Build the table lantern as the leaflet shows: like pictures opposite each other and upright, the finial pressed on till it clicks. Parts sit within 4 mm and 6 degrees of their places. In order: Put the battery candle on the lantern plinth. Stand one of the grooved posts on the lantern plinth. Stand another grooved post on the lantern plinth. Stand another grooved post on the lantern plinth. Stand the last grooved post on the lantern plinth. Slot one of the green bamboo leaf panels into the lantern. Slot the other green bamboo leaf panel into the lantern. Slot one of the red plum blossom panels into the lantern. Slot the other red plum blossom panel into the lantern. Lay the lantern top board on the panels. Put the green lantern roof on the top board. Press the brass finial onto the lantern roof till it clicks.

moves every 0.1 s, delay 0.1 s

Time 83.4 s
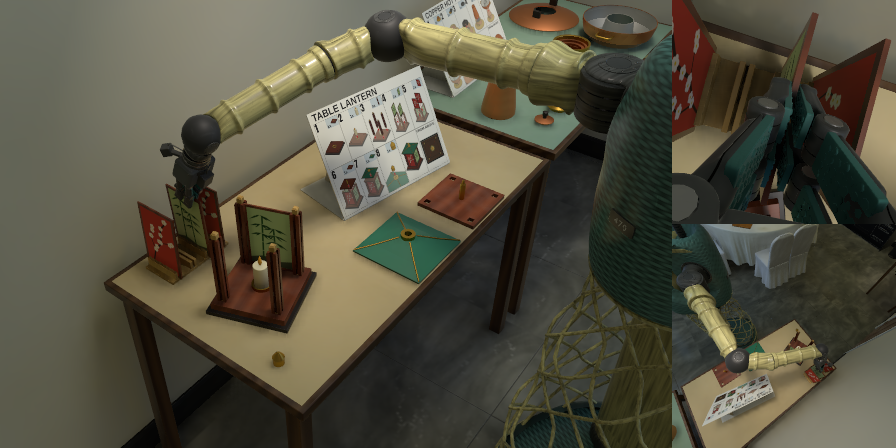C539 R408761597469591527560497580004e528678638

R501474498e503494504
R504463495500499500500e504492506
R508458489e504488506
R514454481500497500500e506486508
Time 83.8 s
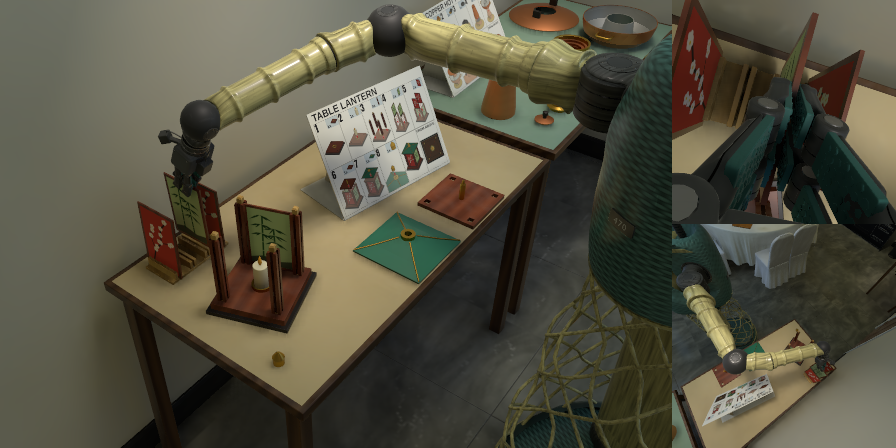C539 R409747595468591526559497581004e529675640

R520452473500495500500e507488509
R525454468500493500500
R526457467499493500500
R527459466499493499500
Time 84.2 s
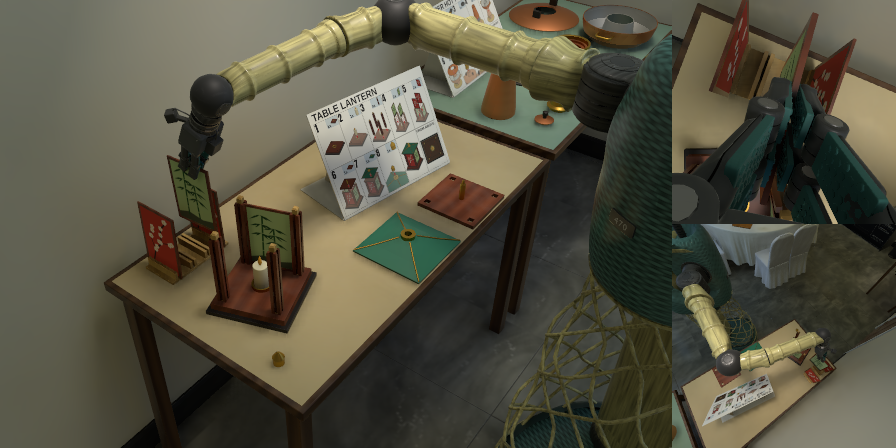C539 R419727582465591523551498586004e533669644

R528461464499492499500
R529462463500492500500
R530462462500492500500
R531464461499492499500
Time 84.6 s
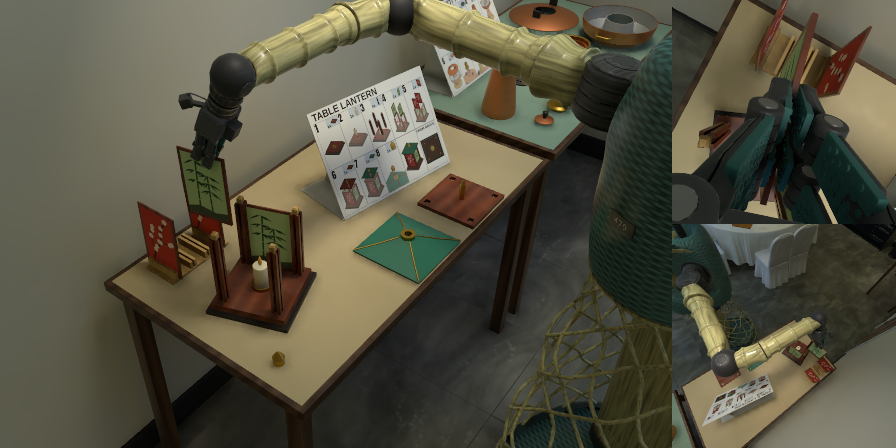C539 R431711567462591518541499591004e534664645

R531466461499493499500e496491494
R532469460500494499500e494492492
R532473459500494499500e492493490
R528483464
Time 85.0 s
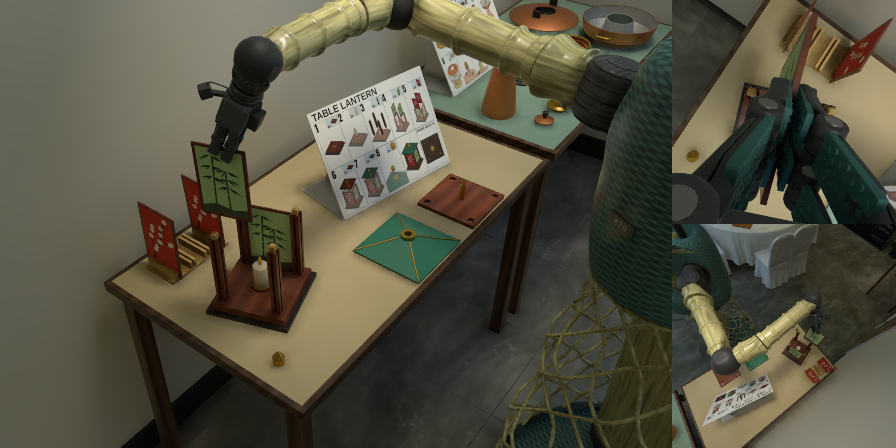C539 R445697550461591514531499595004e532660642

R522496472
R513508483
R505516493
R501512499499499500500
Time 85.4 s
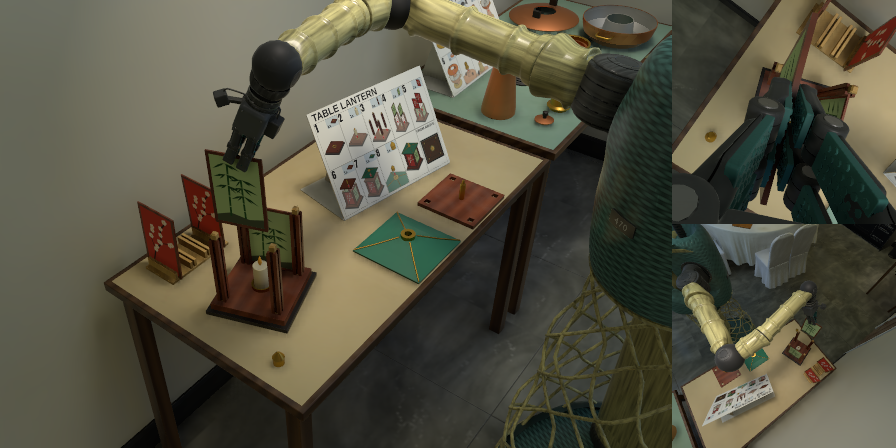C539 R451700542461591514531499595004e530660640

R501503500
hold
hold
hold
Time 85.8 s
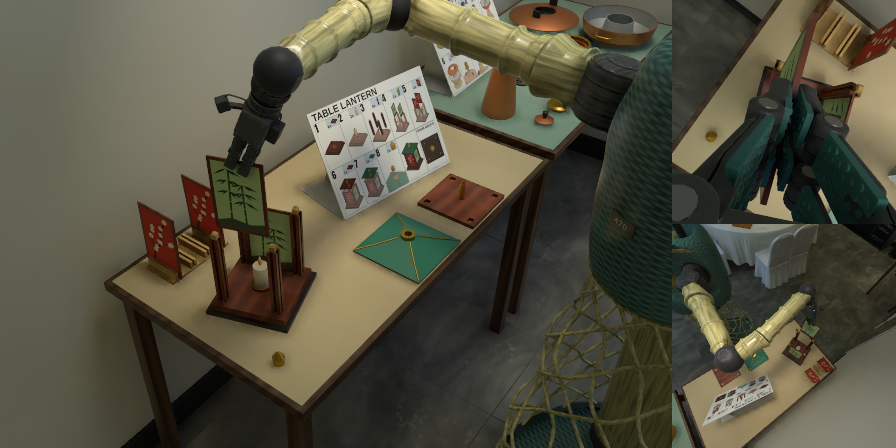C539 R451701542461591513530500595004e530661640

hold
R500506500
R500512500
R501514499
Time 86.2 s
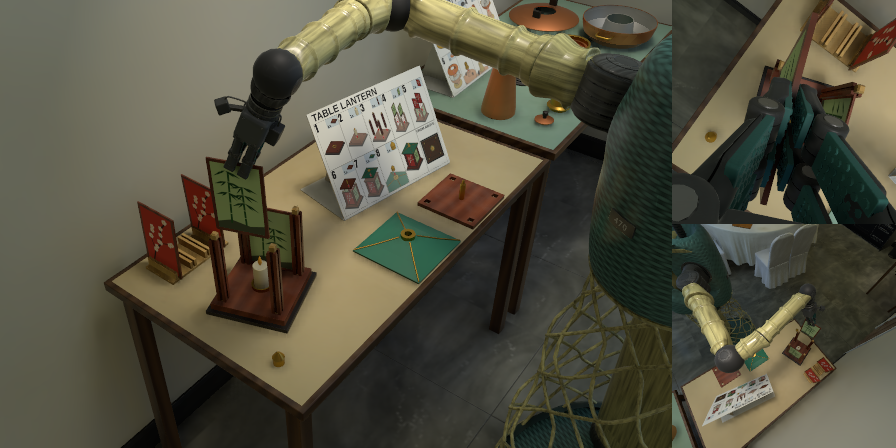C539 R451703543461591512530500595004e530661641

R501514499499500500500
R501513500
R501513500
R500512499
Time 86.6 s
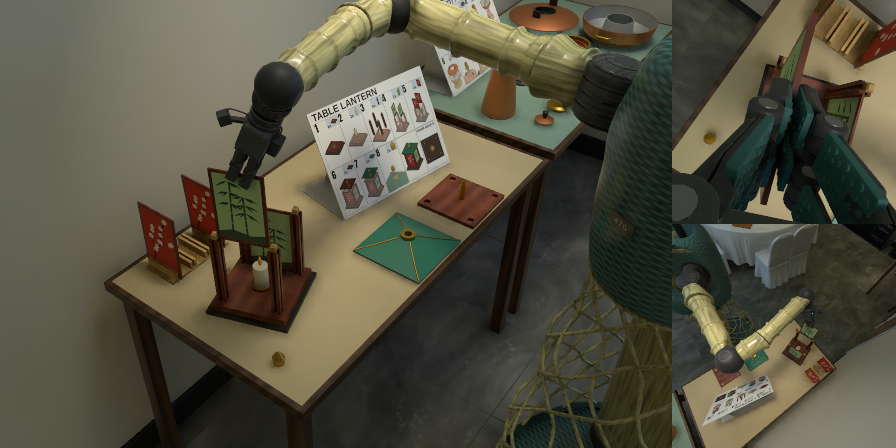C539 R451710543461591512530501595004e531663641

R500510499
R501506499
hold
hold
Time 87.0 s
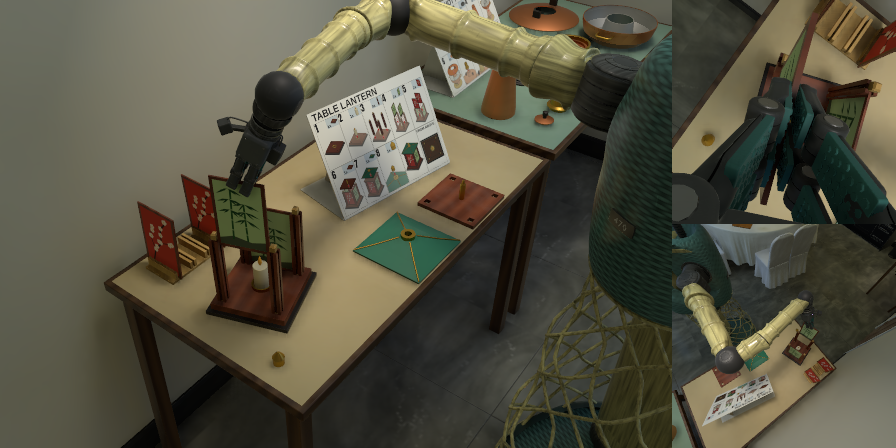C539 R451713543461591512530501595004e531664641

hold
R500511499
R500525500
R500539500e499515500
R500547499
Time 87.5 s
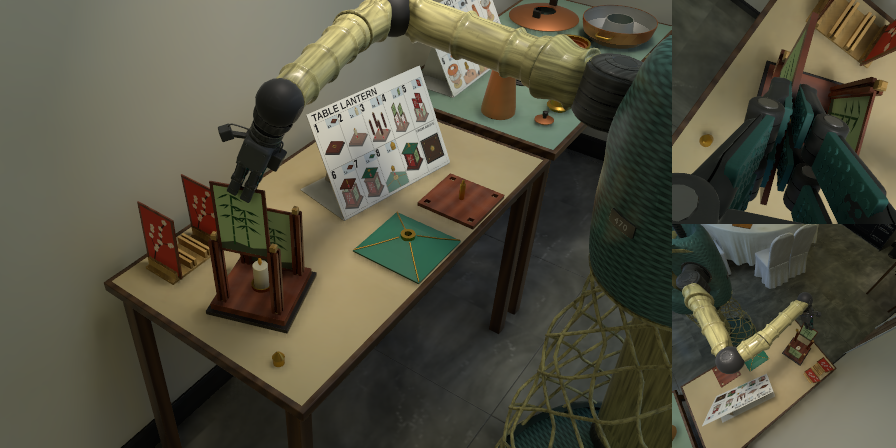C539 R451720543461591512530500595004e531667641

R501552499
R501552500
R501549500
R501544500
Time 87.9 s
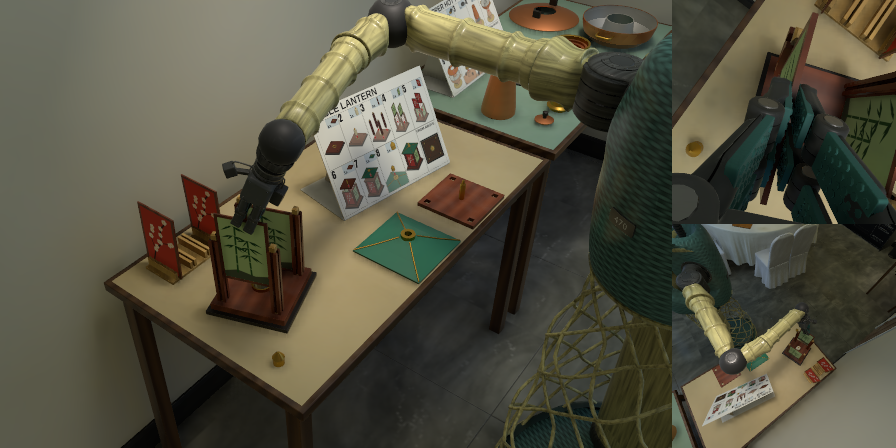C539 R451745542461591512530501595004e529673640

R501533499e498513497
R501521499
R502510500
hold
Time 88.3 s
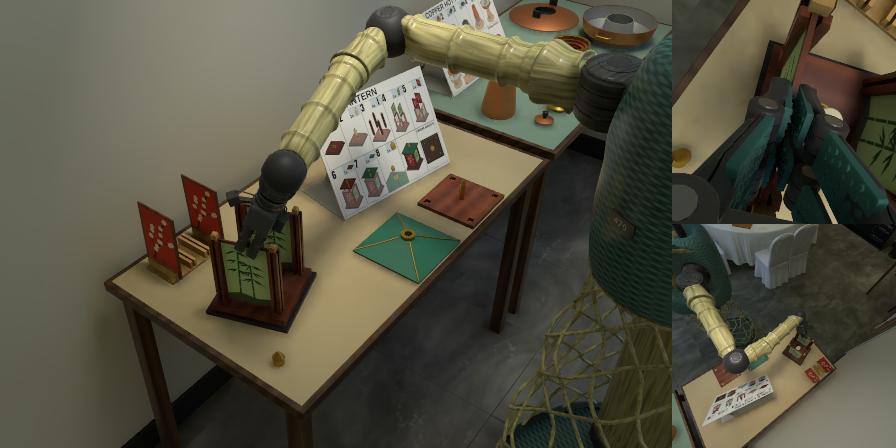C539 R451755542461591512530501595004e529677639

R500501500
hold
R500501500500500500522
hold
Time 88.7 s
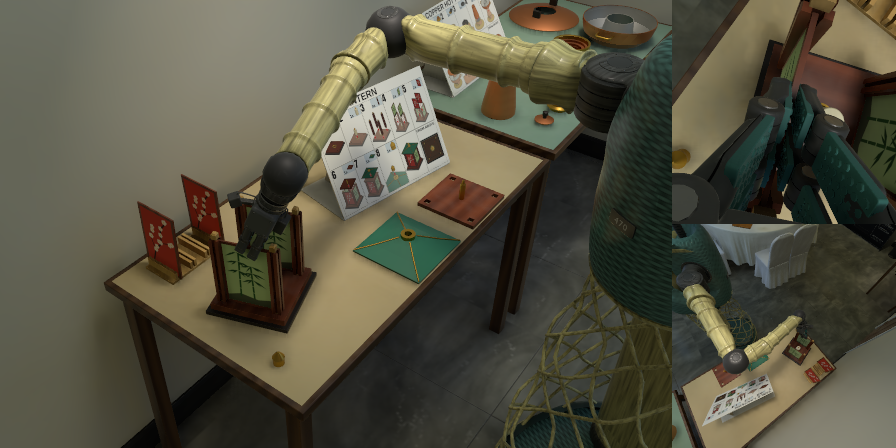C539 R451755542460591512530501595004e529677639

hold
hold
hold
hold
hold
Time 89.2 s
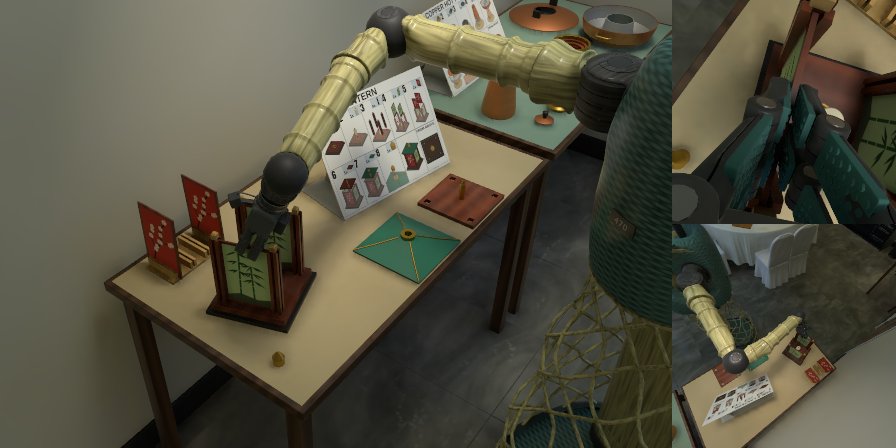C539 R451756543460591512530501595024e529677639

R500499499
hold
hold
hold
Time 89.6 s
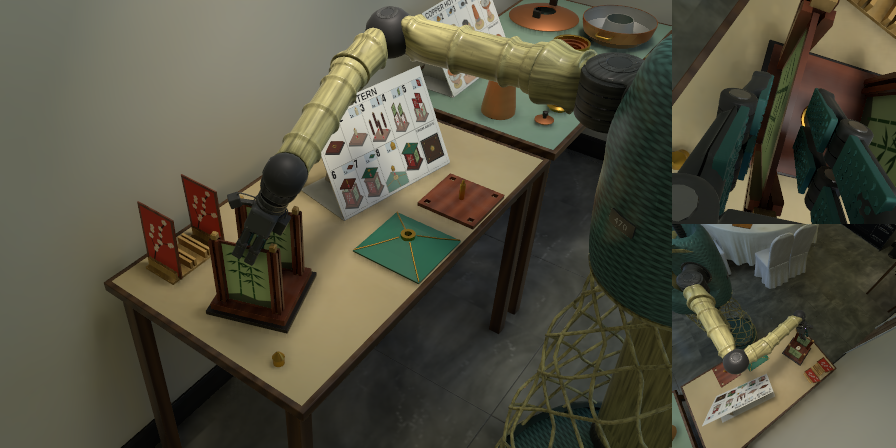C539 R451756542461591512530501595028e529677639

R500487500
R500474500500501500540
R497463501501501500540
R491459504501502500540
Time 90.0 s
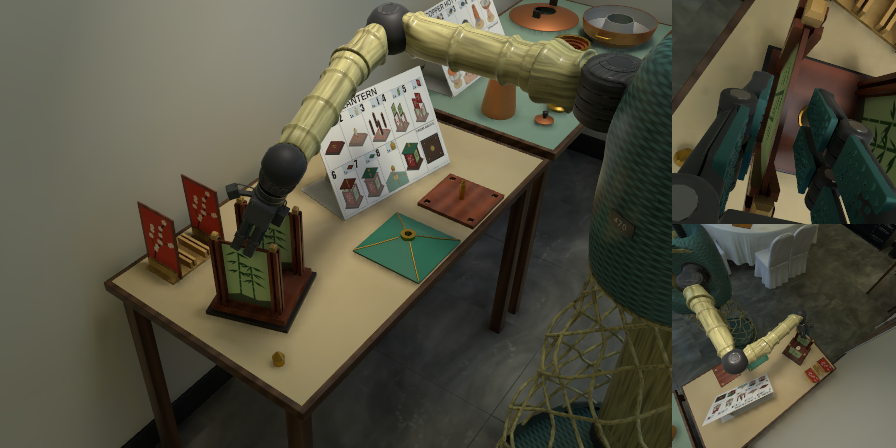C539 R450746543461591512531501595040e529674640

R476462511501504502530
R463471519502507504500e496495495
R454482525502509505500
R450491527502510505500
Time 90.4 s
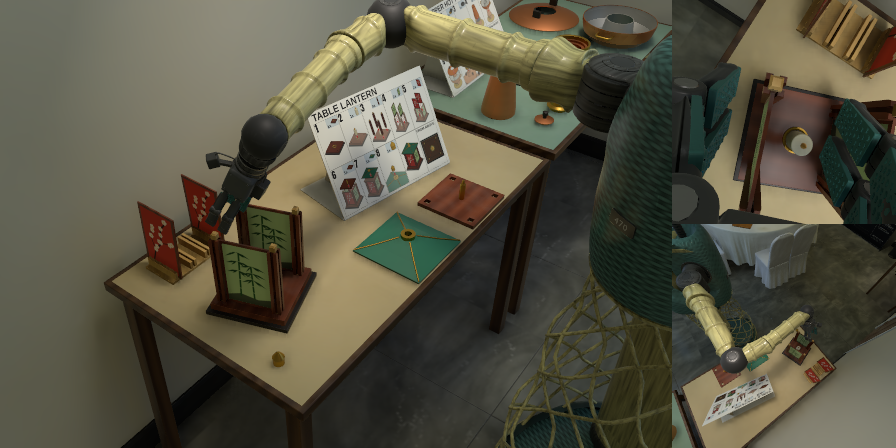C539 R436734550458589518540500592070e528671639

R448497527503510505500
R448501527504509506500
R449506528504509506500
R451511528503509505500e486508480
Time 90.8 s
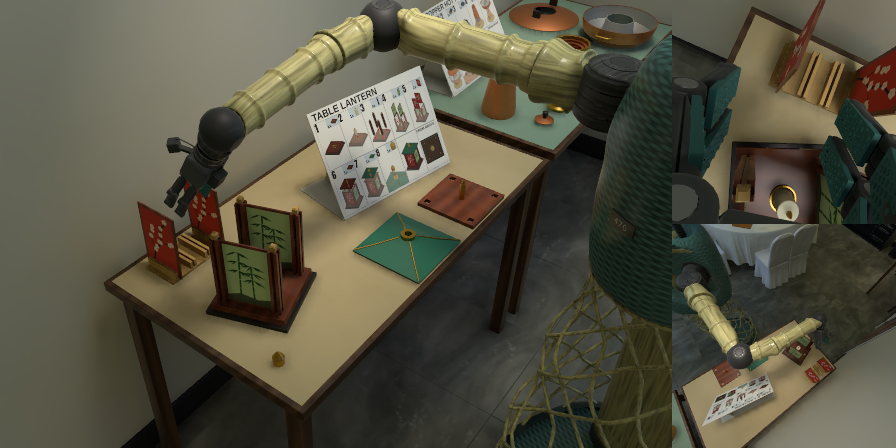C539 R413734563456585528552499585070e523670631

R453515527503508505500
R459519525503506504500
R472520518502503503500
R485518511
